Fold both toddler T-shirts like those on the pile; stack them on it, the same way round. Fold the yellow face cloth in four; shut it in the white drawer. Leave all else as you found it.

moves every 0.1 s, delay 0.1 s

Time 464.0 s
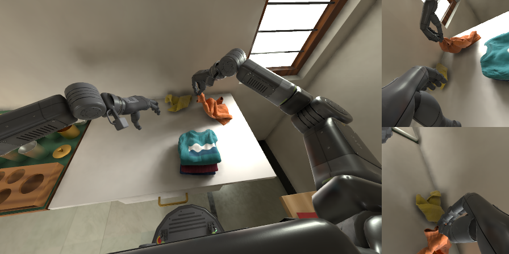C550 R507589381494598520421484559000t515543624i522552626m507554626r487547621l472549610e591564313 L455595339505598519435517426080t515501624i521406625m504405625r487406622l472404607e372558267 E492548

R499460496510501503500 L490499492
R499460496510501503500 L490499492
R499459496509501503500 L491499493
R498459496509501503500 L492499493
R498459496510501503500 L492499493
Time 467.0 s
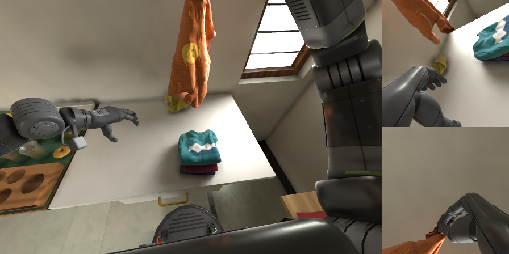C550 R498493373483553583443426535000t515543625i522552626m508554626r487547621l472549610e582534316 L437595326505598519435517426080t515501624i521406625m504405625r487406622l472404607e363556244 E492548

hold
hold
R502499499 L502498499
R503499499 L503498499
hold
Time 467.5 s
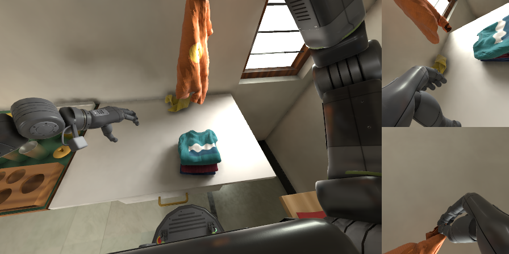C550 R498493373483553583443426535000t515543625i522552626m508554626r487547621l472549610e583534316 L437595326505598519435517426080t515501624i521406625m504405625r487406622l472404607e363556244 E492548

hold
hold
hold
hold
hold
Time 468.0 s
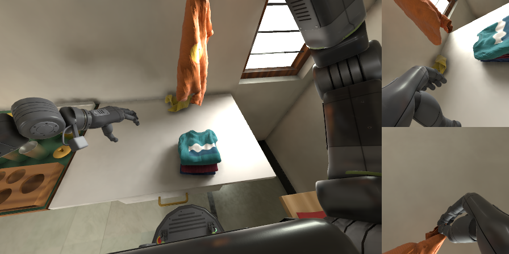C550 R499493373483553583443426535000t515543625i522552626m508554626r487547621l472549610e583534316 L437595326505598519435517426080t515501624i521406625m504405625r487406622l472404607e363556245 E492548

hold
hold
hold
hold
hold
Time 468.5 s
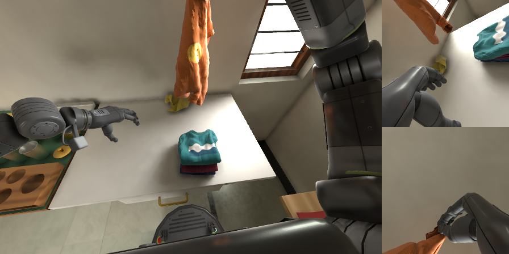C550 R499493373483553583443426535000t515543625i522552626m508554626r487547621l472549610e583534316 L437595326505598519435517426080t515501624i521406625m504405625r487406622l472404607e363556245 E492548

B500502500
B500509500
B500521500
B500533500
B500543500
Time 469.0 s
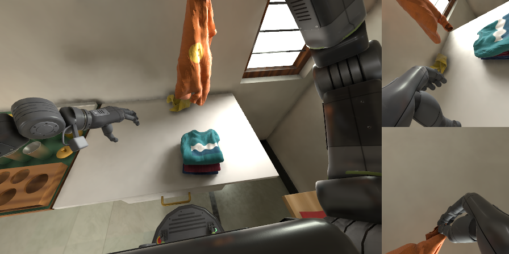C550 R498493373482553583443425535000t515543625i522552626m508554626r487547621l472549610e580534316 L437595325504598519434517426080t515501624i521406625m504405625r487406622l472404607e361556244 E492548

B500550500
B500554500
B500555500
R504499499 B500553500
B500548499
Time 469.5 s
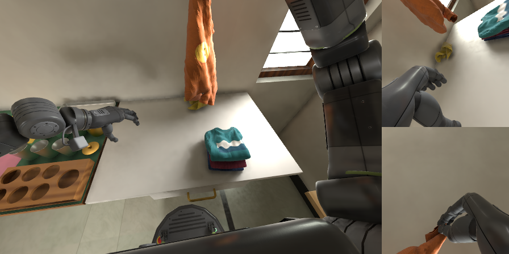C550 R499493373483553583443426535000t515543625i522552626m508554626r487547621l472549610e583534316 L438595326505598519435517426080t515501624i521406625m504405625r487406622l472404607e364556245 E492548

B500540499
B501531500
B501520500
hold
hold
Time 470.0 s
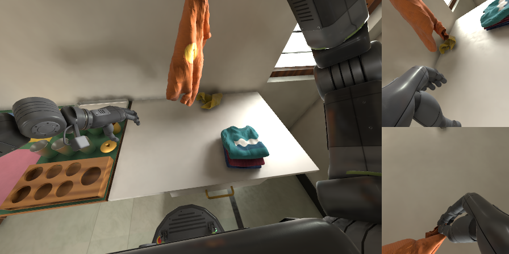C550 R500493373483553583443426535000t515543625i522552626m508554626r487547621l472549610e586534316 L439595326505598519435518426080t515501624i521406625m504405625r487406622l472404607e365556246 E492548

hold
hold
hold
hold
hold
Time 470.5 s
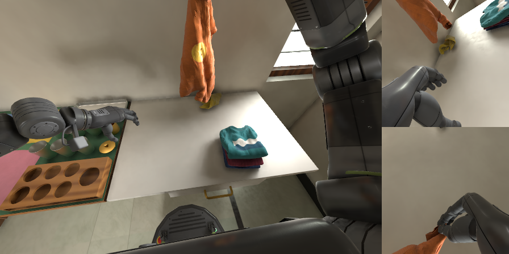C550 R499493373483553583443426535000t515543625i522552626m508554626r487547621l472549610e583534316 L437595326505598519435517426080t515501624i521406625m504405625r487406622l472404607e363556245 E492548

hold
hold
hold
hold
hold
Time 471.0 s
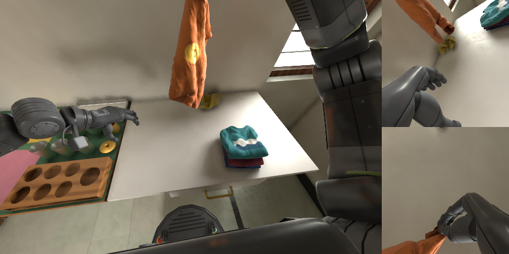C550 R499493373483553583443426535000t515543625i522552626m508554626r487547621l472549610e583534316 L437595326505598519435517426080t515501624i521406625m504405625r487406622l472404607e363556245 E492548

hold
hold
hold
R505505498499499499500 L497495494499502500500
R509512496498498499500 L493490488498504500500
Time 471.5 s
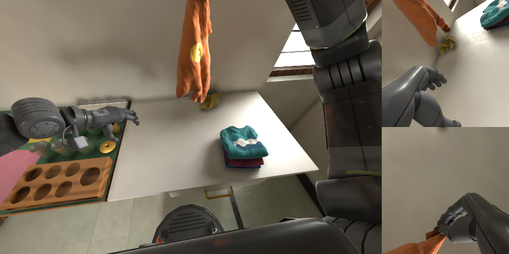C550 R499494373483553583442426535000t515543625i522552626m508554626r487547621l472549610e583534316 L437595325505598518434517427080t515501624i521406625m504405625r487406622l472404607e363555244 E492548

R512521495496497498500 L488485481496506500500
R513526493495496497500 L486482477495507501500
R512529494494495497500 L483482476495508500500
R510529495493495497500 L482483477494508500500
R506529495493495497500 L482486480495508500500
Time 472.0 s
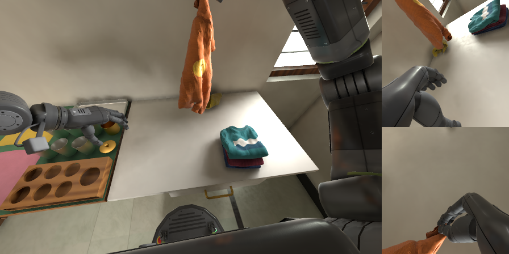C550 R504507371480561576437432537000t515543625i522552626m508554626r487547621l472549610e591541314 L429587314507599510426511434080t515501624i521406625m504405625r487406622l472404607e361553234 E492548

R502529496494495496500 L482488483496506500500
R497528496495495497500 L481490485497503500500
R491528496495495497500 L480491485
R486527495494496497500e498507502 L480492486
R482527495494496497500e494506504 L479493487
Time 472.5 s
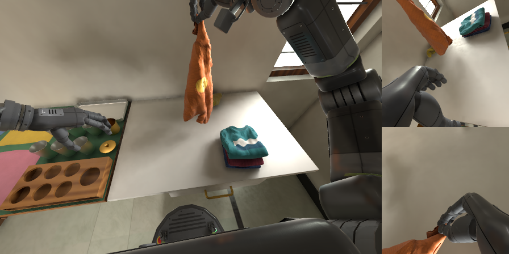C550 R501522369477570568430440538000t515543625i522552626m508554626r487547621l472549610e593547313 L419583306507600505422509438080t515501624i521406625m504405625r487406622l472404607e361551223 E492548

R480526495494496497500e492506505 L480494488
R478527495495495498500 L481494489
R479525495495495498500 L484494490
R480526495495496498500 L486495491
R482525494495496497500 L488494492
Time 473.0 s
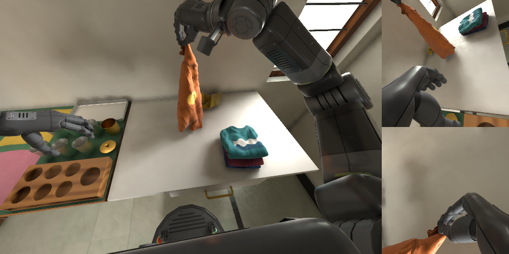C550 R490536366476576560425446538000t515543625i522552626m508554626r487547621l472549610e588551316 L410580301507600505422509438080t515501624i521406625m504405625r487406622l472404607e362550215 E492548

R483525494495496498500 L489494492
R482525493495496498500 L490494493
R482524493495496498500 L491494494
R481524492495496498500 L492495494
R481525492495496498500 L492495494
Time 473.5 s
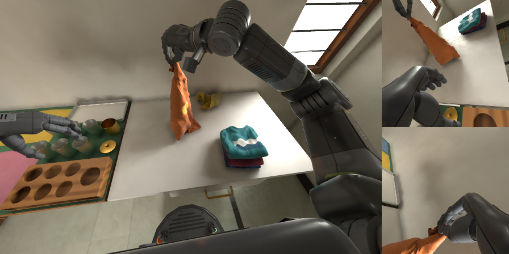C550 R481549363475582551420453537000t515543625i522551626m508554626r487547621l472549610e582555319 L405578298507600505422509438080t515501624i521406625m504405625r487406622l472404607e363550210 E492548

R481524492495496498500 L492495494
R481524492495496498500 L492495495
R481524492495496498500e487505504 L493495495
R481524491495496498500 L494495495
R482523491496496498500 L494496496
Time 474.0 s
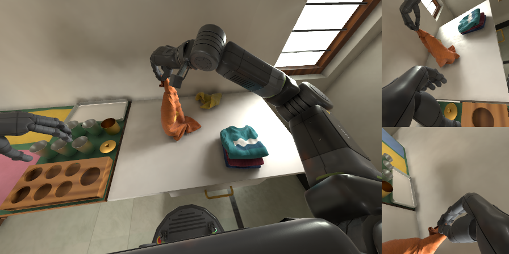C550 R471562358475587542416459535000t515543624i522551626m508554627r487547621l472549610e576559321 L400576295507600505422509438080t515501624i521406625m504405625r487406622l472404607e364550207 E492548

R481524491495496498500 L493496496
R482525491495496497500i497476487 L493496496
R482525491495497497500 L493496496
R482525491496497497500 L493496496
R482525491495497497500 L493496496
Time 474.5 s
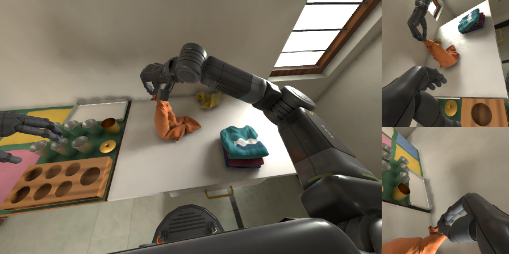C550 R461575353477592533412466533000t515543624i522551626m508554627r487547621l472549610e568563322 L396574293507600505422509438080t515501624i521406625m504405625r487406622l472404607e364550205 E492548

R482525490495496497500 L493496495
R483524490495496497500 L493496496
R483525490496497497500 L493496496
R483524490496497497500 L493497496
R482525490495497497500 L493497496
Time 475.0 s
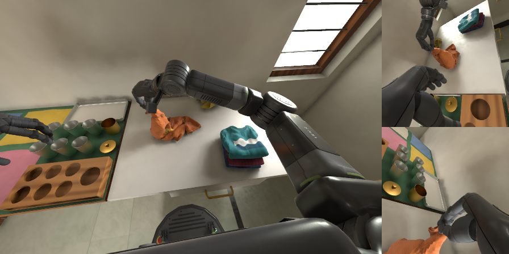C550 R452588348481595525408474531000t515543624i522551626m508554627r487547621l472549610e559568322 L392573291507600505422509438080t515501624i521406625m504405625r487406622l472404607e365550203 E492548

R483525490495497497500 L494497497
R483526489495496497500 L495498498
R483525489496496497500e481505498 L496498498
R484525489496497497500 L496498498e500502499
R484525489495497497500 L496499499e500502500
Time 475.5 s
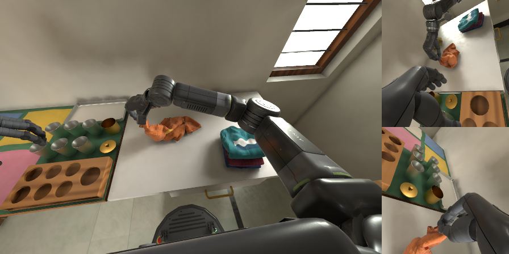C550 R443601343485598516406481527000t515543624i522551626m508554627r487547621l472549610e550572321 L389573290507600505422509438080t515501624i521406625m504405625r487406622l472404607e365550203 E492548

R483526488495497497500 L497499499e500502500
R483525488496497497500 L497499500e500500500
R484525488496497497500 L497499499e500501500
R485525488495497498500 L498499499
R485526488495497498500 L499499499
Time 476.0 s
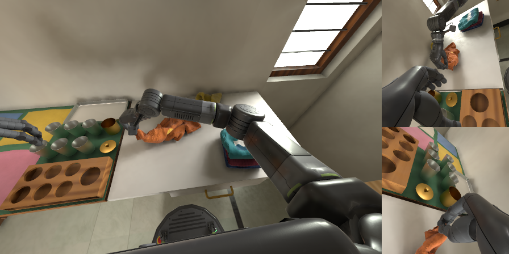C550 R434615337490599507403489523000t515543624i522551626m508554627r487547621l472549610e541577319 L387572290507600505422509438080t515501624i521406625m504405625r487406622l472404607e365550203 E492548

R486527489496497497500e480504494 L499499500
R487527490497497497500e481494497
R489527492498498497500e482490499
R492523494498499497500e484496497
R495517496e488501496
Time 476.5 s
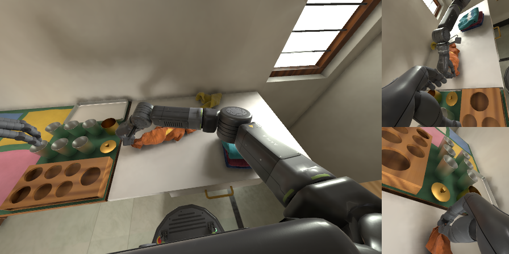C550 R428629332496600501402495520000t515543624i522551626m508554627r487547621l472549610e532576317 L387573290507600505422509438080t515501624i521406625m504405625r487406622l472404607e365550203 E492548

R498508498
hold
R501500500500500500500
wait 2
Rt506537478i497480490m497486493r500503501l499502500
Rt503514492i499498498m497499497r500509501l498510501
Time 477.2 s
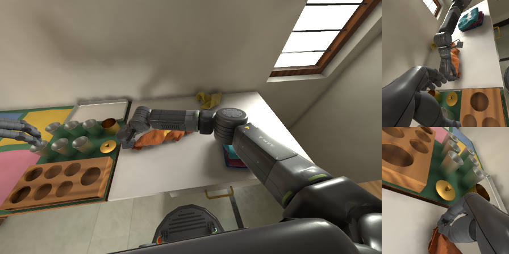C550 R427631332496600501402496520000t515543624i522551626m508554627r487547621l472549610e531577317 L387573290507600505422509438080t515501624i521406625m504405625r487406622l472404607e365550203 E492548

Rt501485499i499517500m497516499r498525501l498522501
Rt501474500i499524500m499521499r499526500l500524500
Rt502469501i499524499m499520499r501519500
Rt500481501i500514499r502510499l501509499
Rt500494501i500504500m500503500l502506499
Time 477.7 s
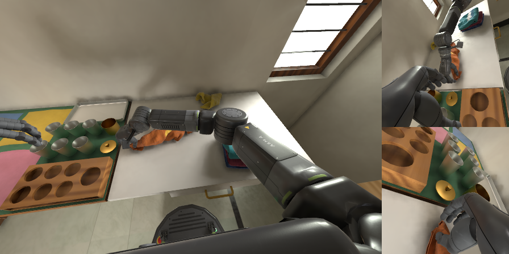C550 R427631332496600501402496520041t515519624i521575625m504575625r487574622l471574610e531577317 L387573290507600505422509438080t515501624i521406625m504405625r487406622l472404607e365550203 E492548

hold
Rt500502500
hold
hold
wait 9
R500489500 Lt500493500i500506500m500506500r500505500l500505502
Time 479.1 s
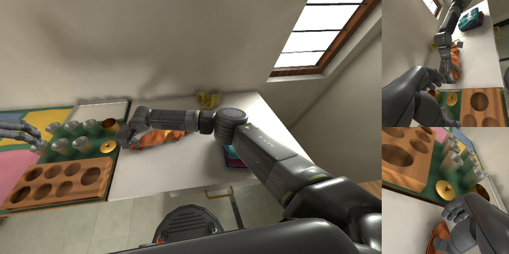C550 R427631332496600501402496520044t515517624i521577626m504576625r488577621l473579609e531577317 L387573290507600505422509438080t515501624i521406625m504405625r487406622l472404607e365550203 E492548

R499479500 L502500499t500487500i500512500m500511500r500511500l500510503
R499468500 L502502499t500487500i500512500m500512500r500512500l500511502
R501465500 L503504500t500488500i500512500m500512500r500512500l500511501
R507465502500501500500 L505505502t500495500i500503500m500501500r500506500l500505500
R515469505500502500500 L507506504t501482498i500509499m500504499r500505500l500505500
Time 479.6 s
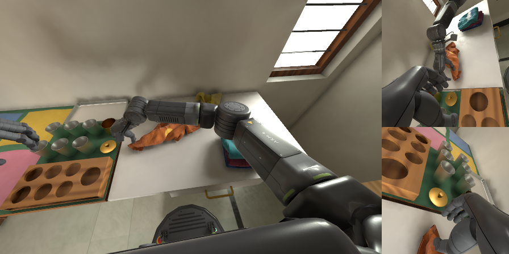C550 R428618332496600501402496520044t515517624i521576626m504576625r488577621l473579609e532571319 L388575290507600505422509438049t515485624i521421625m504420625r487421622l472418609e365550203 E492548

R527472508500503501500 L509507508t500499500i500503500m500504500
R537475511500503501500e534486510 L511509511t501492499i500506500m500505500
R544478514500503501500 L513511513t500506501i500499501
R547482515500502500500 L514512513
R547487514500502500500 L515512514i500498500
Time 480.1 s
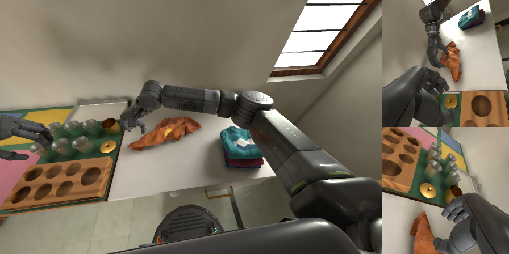C550 R445606338495600502403495525044t515517624i521576626m504576625r488577621l473579609e549565323 L392580296507600505422509438041t515481624i521425626m504423625r487423622l472421609e364550206 E492548

R544492513500502500500 L515512514
R542496512500502500500 L516513515
R542499512500502500500e537499497 L518514516
R542500511500502501500e537499495 L520514517
R543500512500502501500 L523515518
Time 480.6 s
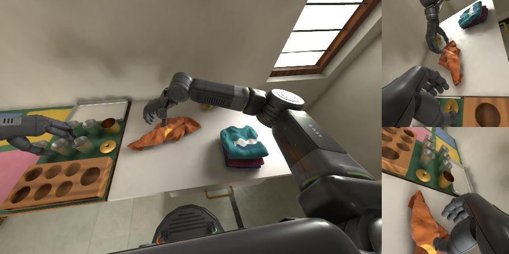C550 R466604344494600502404494529044t515517624i521576626m504576625r488577621l473579609e569564322 L400587304507600505422509438044t515483624i521424625m504423625r487423622l472421609e362551214 E492548

R542500511499503501500 L524517519
R543501512 L525518520
R543502511500502500500 L524519520
R542502510500502500500 L523519520
R542501509500502500500 L522521519
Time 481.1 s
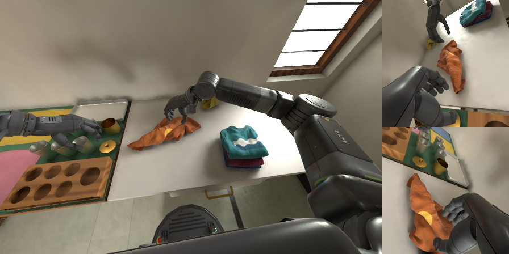C550 R487605350493600502406493532044t515517624i521576626m504576625r488577621l473579609e586566316 L412596314507600505422508438044t515483624i521424625m504423625r487423622l472421609e361553226 E492548

R542503509500502500500e530498485 L521522518
R541507508500502500500 L521524517500500501500
R540510507500502500500 L520526517
R540514507 L519527517
R539516507500502500500 L518528516500500501500e505506526
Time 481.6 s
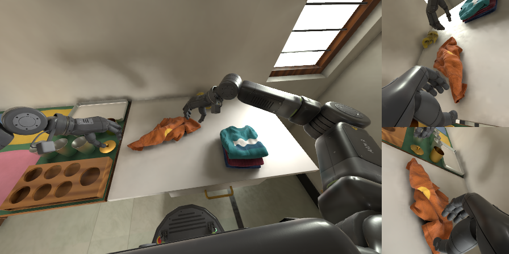C550 R506609354493600503407493535044t515517624i521576626m504576625r488577621l473579609e601567307 L421610323506600504422508438044t515483624i521424625m504423625r487423622l472421609e362558240 E492548

R532514506 L515524513e505506522
R524510503 L510518509
R513505501 L505510504
hold
hold
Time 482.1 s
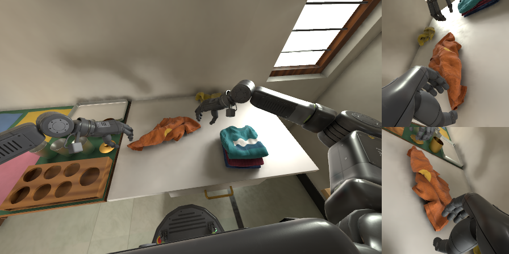C550 R516614356493600503407492537044t515517624i521576626m504576625r488577621l473579609e606568302 L425618327505600504422507438044t515483624i521424625m504423625r487423622l472421609e364560246 E492548

hold
R501499499 L501499499
R500500500t500502500i500498500m500499500r500497500l500497500 L501499499500498500500t500496500i500504500m500504500r500505500l500504500
R499500502500498500500t500512498i500493499m500496499 L501499500500495501500t500489498i500506499m500502499
R497501504500496500500t500503500i500498500m500499500 L501499502499490501500t500498500i500502500m500501500r500502500l500501500
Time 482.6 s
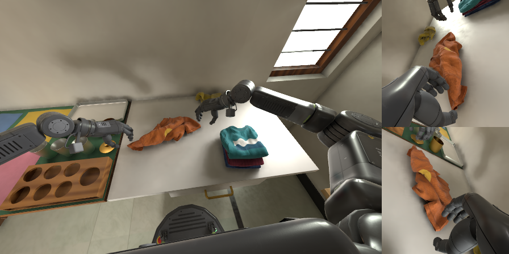C550 R516614356493600503407493536040t515520624i521574625m504575625r488575622l473577609e606568303 L425618327505600504424507436037t515479624i521427625m504426625r487426622l472424609e364559246 E492548

R496501506500494500500t501513498i500493499m500496499 L501499504499484501500t500495499i500503500m500501500r500501500l500501500
R495502506500493500500t500495501i500502500m500500501 L502500504499481500500t501484496i500509498m500505499
R495503506500493500500 L501500504499481501500t500501500i501500500m499500500
R495504506500493500500m500501500 L501501504499481501500i500498500m500501500
R496505506500493500500 L502501504499480501500m500499501
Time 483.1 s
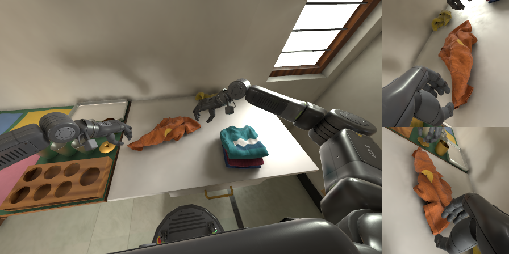C550 R514616360493600501403493525038t515521624i521573625m504574626r488574622l473576609e601570306 L426618330502600503446504416029t515473623i521430625m504427624r487427622l472425609e364559247 E492548

R496505506501493500500 L502502504498480500500m500501501
R496505505501493500500 L502502504498480500500t500502501
R496505504500493500500 L502503504499480501500
R496506504500493500500 L502503503499480501500
R496507504500493500500 L501503503499480501500e505504513
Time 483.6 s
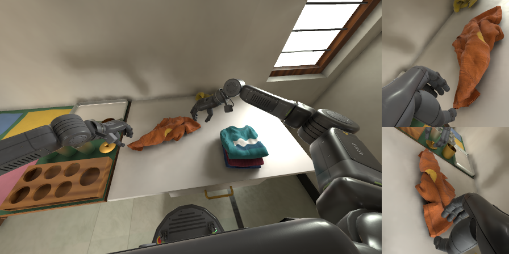C550 R511619362493600501401493513039t515520624i521574625m504574625r488574622l473576609e596573309 L426620332501600501478501402035t515479625i521429625m504428625r487427622l472425609e366562251 E492548

R497507504500494500500 L501503504499480501500
R497507504500493501500 L502504504498480500500
R497508504500493501500 L503505504498481499500
R496509503500493501500e489502505 L502507504498481498500
R496509503501493500500 L501509504498480498500
